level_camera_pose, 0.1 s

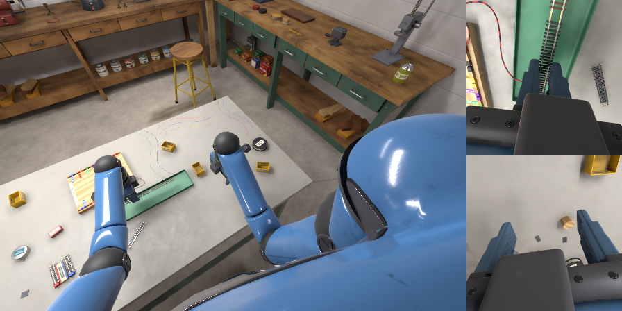R -45 676 428, -11 98 18, -63 -21 74, 80. L -408 777 373, -1 100 0, 55 1 -84, 15. Base. Camera 843, 0 80 60, 100 0 0
R489669357489598518437479574080 L398694343499600500555501416015 B500500500

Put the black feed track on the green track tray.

L398694343499600500555500416009
